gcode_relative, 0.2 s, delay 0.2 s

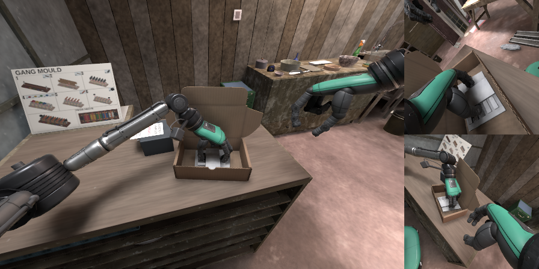R 462 -213 209, -17 19 -97, 74 67 1, 30, tips 15 24 124, 24 69 125, 6 69 125, -10 40 66, -21 39 60. L 491 11 44, 1 0 -100, -4 100 0, 57, tips 15 -12 125, 24 -83 126, 7 -83 126, -10 -40 66, -21 -39 59. Base. Head 6 32. Camera 145 9 423, 77 8 -63, 10 -100 -1

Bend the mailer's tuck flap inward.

T1 G91 G1 X11.9 Y12.7 Z4.5 A6.5 B1.1 C-2.4 S24.4
T1 M100 (ring) 0.1 1.0 -0.4
T2 G91 G1 X-4.4 Y-0.8 Z5.5 A0.4 B-3.0 C0.8 S61.5
T2 M100 (thumb) -0.2 1.4 -0.6
